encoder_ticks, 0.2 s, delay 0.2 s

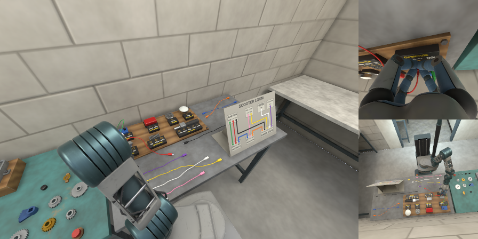R joints -66 40 14 133 26 4 -11, 542 189 909, 57 -21 -79, 75 52 40, 8, tips 0 -10 153, 7 0 152, 0 17 156, -17 0 156. Torso joints 576. Base. Head -28 42. Camera 12 124 1554, 65 -34 -67, -46 -89 0
1299,2503,2213,3564,2344,2092,1923,8,0,-10,153,7,0,152,0,17,156,-17,0,156,576,0,0,2048,1733,2530

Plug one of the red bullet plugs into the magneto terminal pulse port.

1304,2500,2247,3563,2340,2067,1935,0,0,6,143,-16,0,134,0,-18,132,17,0,133,575,0,0,2048,1733,2530
